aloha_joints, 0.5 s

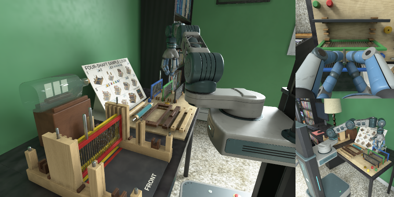R joints -10 82 57 35 -15 89 -93, 400 -464 176, 0 0 -100, 81 59 1, 16, tips 0 -17 158, 17 0 157, 0 17 157, -17 0 158. Torso joints 501. Base. Camera 268 679 388, 23 -92 -33, -97 -25 2
[-0.170, 1.435, 0.987, 0.603, -0.261, 1.552, -1.631, 0.10, 0.000, -0.017, 0.158, 0.017, 0.000, 0.157, 0.000, 0.017, 0.157, -0.017, 0.000, 0.158, 0.501, 0.000, 0.000, 0.000]

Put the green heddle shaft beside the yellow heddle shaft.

[-0.199, 1.465, 1.031, 0.556, -0.257, 1.555, -1.635, 0.02, 0.000, -0.012, 0.158, 0.008, 0.000, 0.157, 0.000, 0.012, 0.158, -0.012, 0.000, 0.158, 0.501, 0.000, 0.000, 0.000]
